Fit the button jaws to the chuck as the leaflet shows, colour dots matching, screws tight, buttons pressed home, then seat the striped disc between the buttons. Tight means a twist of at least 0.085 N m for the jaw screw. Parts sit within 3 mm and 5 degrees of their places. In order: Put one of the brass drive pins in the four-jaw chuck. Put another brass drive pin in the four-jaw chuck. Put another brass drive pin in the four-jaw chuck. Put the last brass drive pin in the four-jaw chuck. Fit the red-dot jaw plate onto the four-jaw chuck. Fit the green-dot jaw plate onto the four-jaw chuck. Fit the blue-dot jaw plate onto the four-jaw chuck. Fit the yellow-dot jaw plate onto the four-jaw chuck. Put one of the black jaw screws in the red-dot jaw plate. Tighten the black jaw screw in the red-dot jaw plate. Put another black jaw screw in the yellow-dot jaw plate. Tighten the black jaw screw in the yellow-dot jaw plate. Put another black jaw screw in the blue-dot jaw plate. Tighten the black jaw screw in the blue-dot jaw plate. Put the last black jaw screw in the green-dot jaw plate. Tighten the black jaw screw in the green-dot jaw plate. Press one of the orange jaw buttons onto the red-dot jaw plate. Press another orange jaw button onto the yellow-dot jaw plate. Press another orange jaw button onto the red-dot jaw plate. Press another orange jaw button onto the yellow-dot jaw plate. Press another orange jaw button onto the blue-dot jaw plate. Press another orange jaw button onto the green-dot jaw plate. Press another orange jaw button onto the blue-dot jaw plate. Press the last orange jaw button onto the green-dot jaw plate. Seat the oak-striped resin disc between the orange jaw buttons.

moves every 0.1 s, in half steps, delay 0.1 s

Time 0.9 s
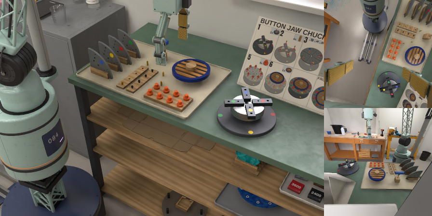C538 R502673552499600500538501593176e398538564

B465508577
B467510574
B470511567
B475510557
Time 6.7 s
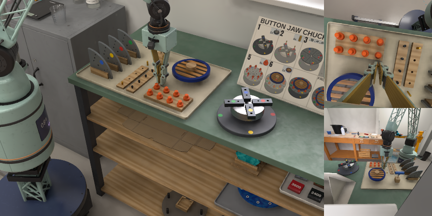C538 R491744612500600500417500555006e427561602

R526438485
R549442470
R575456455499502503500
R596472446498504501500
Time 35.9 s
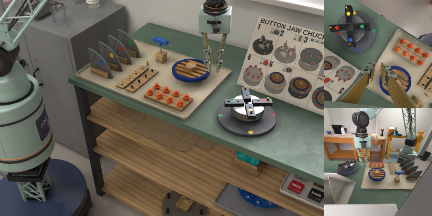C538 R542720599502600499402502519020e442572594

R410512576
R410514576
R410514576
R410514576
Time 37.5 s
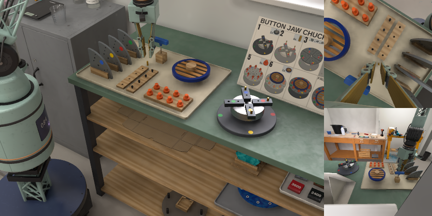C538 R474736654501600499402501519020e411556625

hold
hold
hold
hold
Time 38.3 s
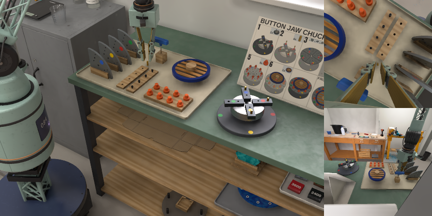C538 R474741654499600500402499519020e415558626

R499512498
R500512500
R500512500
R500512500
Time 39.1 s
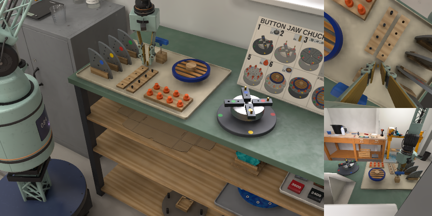C538 R474745654499600500402499519020e418560627

R500500500500500500480
hold
hold
hold
hold
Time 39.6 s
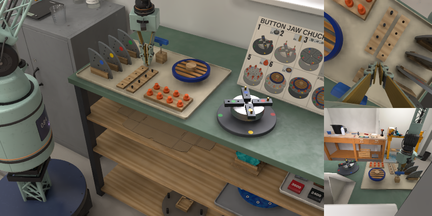C538 R474745654499600500402499519006e418560627

hold
R500496500
R500478500
R503458497
R515442482
R529440462
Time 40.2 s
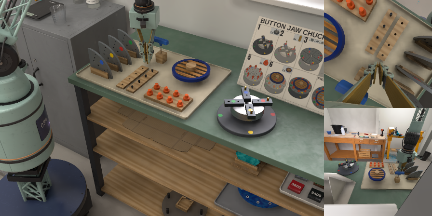C538 R474740654500600500402500519006e415558626

R551452438
R564470421
R574482409
R574484407
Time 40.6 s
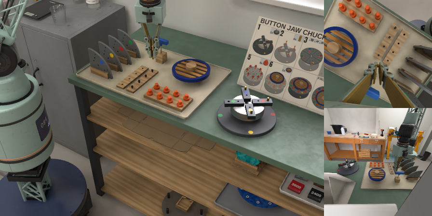C538 R483731643499600501402499519006e413555616

R574484407
R574484407
R574484407
R574484407
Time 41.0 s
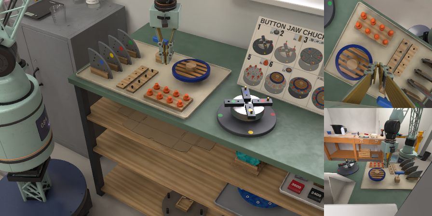C538 R498727624498600502402498519006e420557606

R574484407
R574484407
R574484407
R576484406
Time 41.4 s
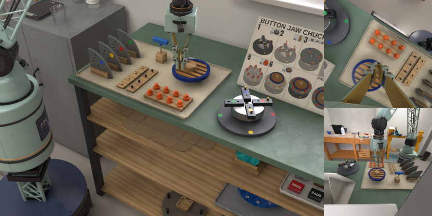C538 R514723606498600502402498519006e427561596

R574484407
R576484406
R574484407
R574486407
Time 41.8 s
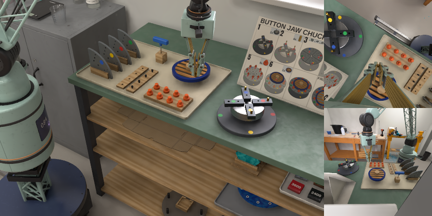C538 R529719587498600501402498519006e434566587

R574486407
R574486409
R571488412
R565494418
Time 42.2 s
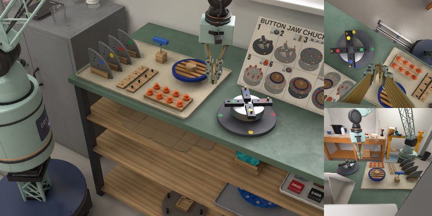C538 R544716569498600501402498519006e443574577

R552516436
R536538458
R520546478
R507538491
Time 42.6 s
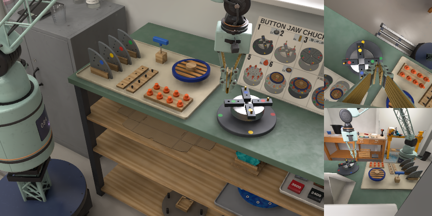C538 R555718556498600501402498519006e451583570

R500520500
hold
hold
hold
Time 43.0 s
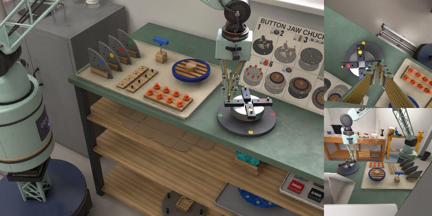C538 R556723555499600500402499519006e452584570

R500502500
hold
hold
R500502500
hold
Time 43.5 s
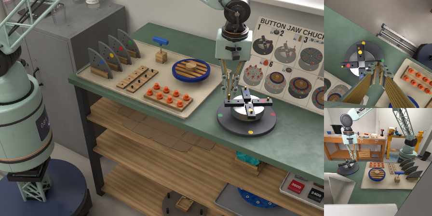C538 R556723555499600500402499519006e452584570

hold
hold
R500508500
R500518500
R499522498
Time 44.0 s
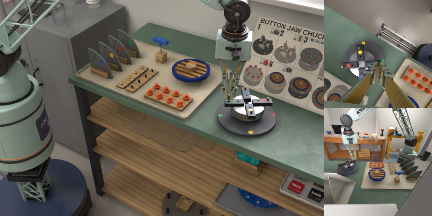C538 R556723555499600500402499519006e453584570

R499518498
R500510500
hold
hold
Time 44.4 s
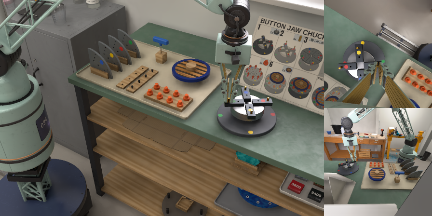C538 R556727555499600500402499519006e454586570

R500500500
R500500500500500500517
hold
R500500500
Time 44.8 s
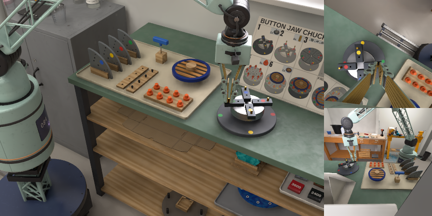C538 R556727554499600500402499519012e454586570

hold
R500498500
R500480500
R499458503500502500500
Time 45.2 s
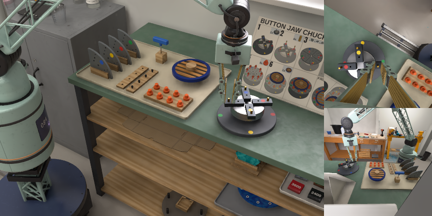C538 R556727555499600500402499519024e454586570

R487442513499506503500
R473446526496512508500
R458464544494522513500
R444486558493528517500
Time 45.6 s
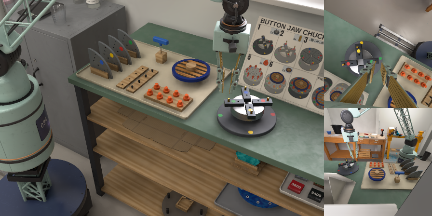C538 R552716558497600499403498525024e450581572

R436500566493532522500
R431500570493534523500
R431502570491534524500
R429502571492534526500
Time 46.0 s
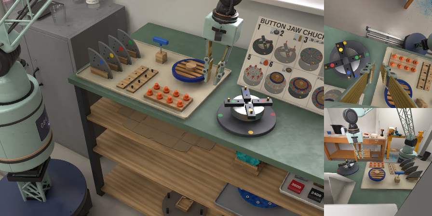C538 R539716571484599495412488547024e448578580

R429502571494534525500
R429504571494536525500
R431502570494536525500
R432502572494536525500
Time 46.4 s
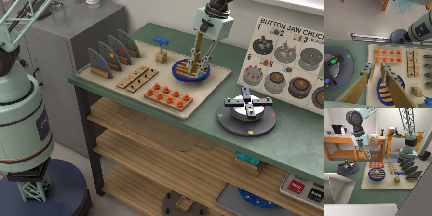C538 R525716585469595495429480567024e447578588

R431502570496536525500
R429502571496536525500
R429502571494534525500
R430502573494536525500
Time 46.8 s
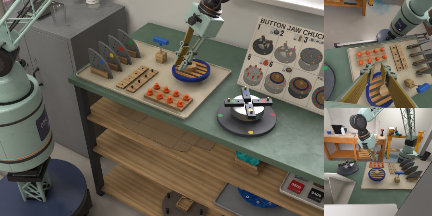C538 R511716599456590500451476584024e448578593

R430502573495536523500
R431502570495536523500
R431502570495536523500
R432502572496536525500
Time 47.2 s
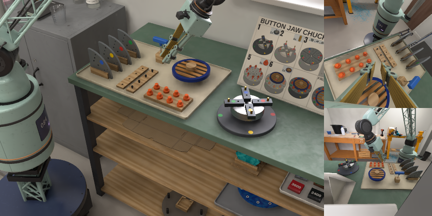C538 R496716614444583507476476594024e447578598

R430500573496536525500
R432502572495536523500
R433502570495536523500
R431500570495538523500
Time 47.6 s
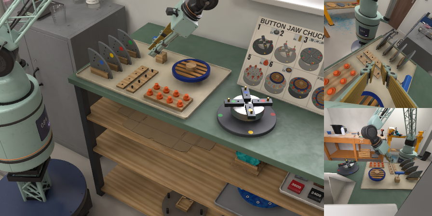C538 R482716628436575517503480598024e446577602

R432500572495538523500
R432500572495538523500
R434500572495536523500
R431500570495536523500
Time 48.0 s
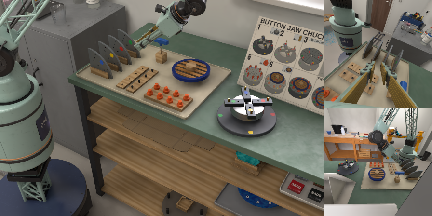C538 R468717642431567529529488595024e444576604

R429502571496536520500
R429508571496534518500
R426524568496526514500
R425542564499518509500
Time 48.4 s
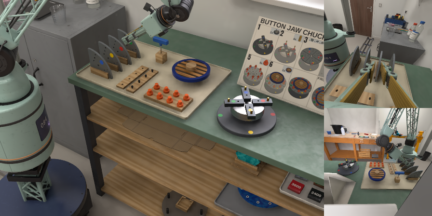C538 R453718657431559542551498586024e441574607

R432548553
R442546541501504502500
R459534529
R473526520500502500500
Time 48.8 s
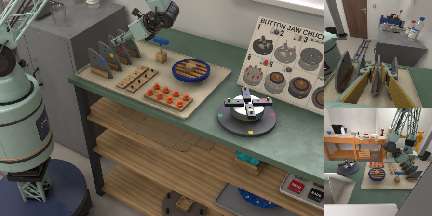C538 R440727667432557545555500583024e441575614

R488512508
hold
hold
R500500500
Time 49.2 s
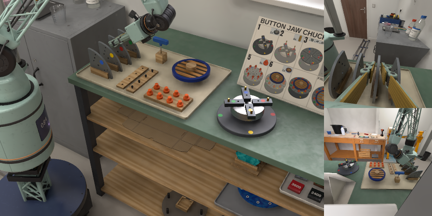C538 R437729668432557546556500583024e442576616

hold
R498500501500500500476
hold
R500500500
hold
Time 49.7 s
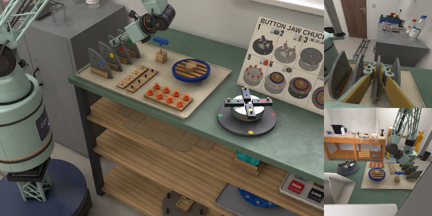C538 R437729668432557546556500583009e442576616

hold
hold
R500488500
R500468500
R501440497
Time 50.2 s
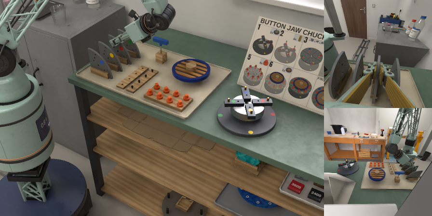C538 R437728668432557546556500583009e442576616

R506412494501500502500
R520406485500504506500
R540420469503510514500
R563448451504518524500
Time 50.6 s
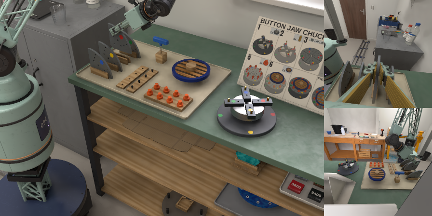C538 R440711666433558547558502581009e432566612

R583476435507522532500
R592498430505526534500
R593506428505526534500
R592506428505526532500
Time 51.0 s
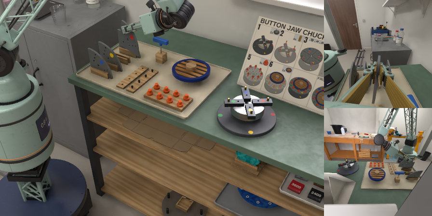C538 R457706654431543559569513571009e442573600

R593508428502526531500
R595508427502528531500
R595506427504528530500
R592506428504528530500
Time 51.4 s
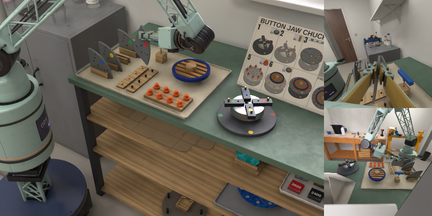C538 R476707639435528571576528559009e457588585

R593506428502528531500
R593508426505528532500
R595508425505530532500
R595508427505530532500
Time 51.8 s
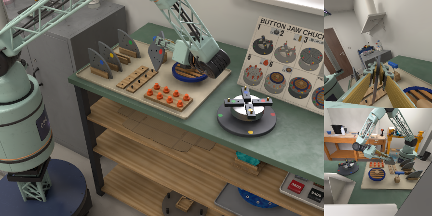C538 R495708625444515581577544545009e467602569

R593506428504530530500
R595506427504530530500
R595506427505532532500
R595508427505532532500
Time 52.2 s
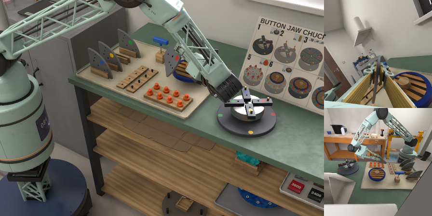C538 R514708610457504590573560532009e473616555

R593508426504532530500
R595506425504532530500
R595506427503532533500
R597508426503532533500
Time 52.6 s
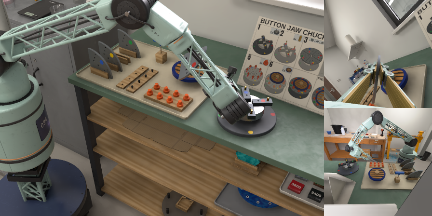C538 R534709596475496597564575520009e475628542

R595508427504532530500
R595508425504532530500
R595506425504532530500
R595506425504534530500
